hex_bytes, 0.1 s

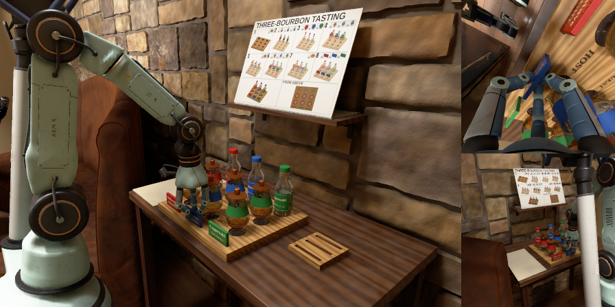R -107 428 829, 4 100 3, 78 -5 62, 3, tips 0 -16 146, 6 4 146, -5 4 146. Base. Camera 486, 0 29 96, 100 1 0

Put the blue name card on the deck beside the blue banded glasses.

800800800800800800FBA8007D980E82881A80D7CD82780D800800800
